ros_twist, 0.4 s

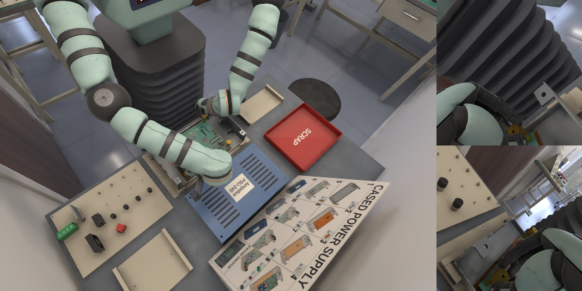R 469 -211 48, 0 0 -100, -99 -16 0, 17, tips 12 25 105, 18 55 106, 3 55 106. L 333 -23 48, -1 0 -100, 99 14 -1, 9, tips 12 -28 105, 19 -49 106, 3 -50 105. Base. Camera 699 -352 731, -31 37 -88, 65 75 8

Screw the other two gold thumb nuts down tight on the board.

right_twist: {linear: {x: 0.001, y: -0.002, z: 0.000}, angular: {x: -0.01, y: -0.01, z: -0.04}}
right_gripper: {position: 0.000}
right_thumb: {thumb_x: 0.001, thumb_y: 0.003, thumb_z: -0.003}
right_index: {index_x: 0.000, index_y: -0.007, index_z: 0.000}
right_middle: {middle_x: 0.000, middle_y: -0.010, middle_z: -0.001}
left_twist: {linear: {x: -0.003, y: -0.001, z: 0.006}, angular: {x: 0.00, y: 0.00, z: 1.27}}
left_gripper: {position: 0.014}
left_thumb: {thumb_x: 0.000, thumb_y: 0.021, thumb_z: 0.004}
left_index: {index_x: 0.002, index_y: -0.018, index_z: 0.004}
left_middle: {middle_x: 0.000, middle_y: -0.016, middle_z: 0.004}
cmd_vel: {linear: {x: 0.000, y: 0.000}, angular: {z: 0.000}}
